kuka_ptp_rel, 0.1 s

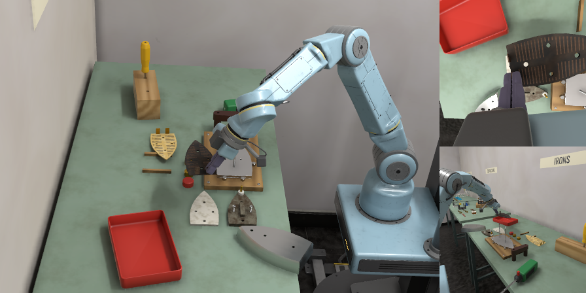R joints 4 26 45 91 -57 58 33, 593 242 155, 49 7 -87, 14 -99 0, 0. Torso joints 374. Base. Camera 659 1634 1165, -5 -83 -56, -100 2 6

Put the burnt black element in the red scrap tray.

PTP_REL {A1 -3.46, A2 2.90, A3 -1.20, A4 -4.23, A5 -1.72, A6 1.59, A7 -0.65}
GRIP(0.0)
